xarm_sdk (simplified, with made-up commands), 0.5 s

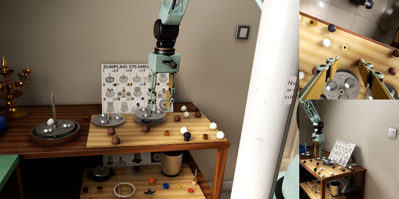R 778 163 155, 1 2 -100, -21 98 1, 60. Camera -272 401 546, 93 -16 -32, -16 -99 3
arm.set_servo_cartesian([777.9, 163.3, 155.4, 179.2, 0.5, -168.1])
arm.set_gripper_position(290)

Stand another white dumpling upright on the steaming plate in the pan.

arm.set_servo_cartesian([762.1, 60.5, 111.8, 180.0, 0.2, -174.6])
